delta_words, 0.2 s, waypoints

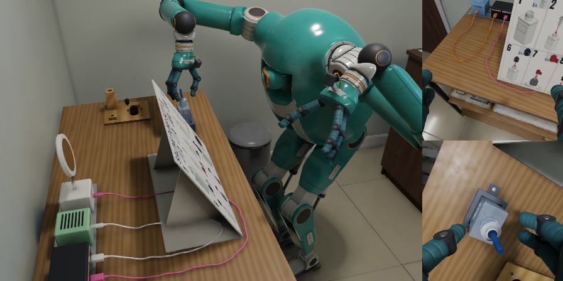R -105 601 1216, -5 98 -19, -72 -16 -67, 58, tips 0 -39 146, 12 36 146, -12 37 147. L 203 486 759, -68 61 -41, -50 3 87, 126, tips 0 75 145, 12 -74 147, -12 -74 147. Base. Camera 1542, -1 55 84, 100 2 0

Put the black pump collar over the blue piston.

R up 4 close 1t500500500i500500500m500500500 L right 0
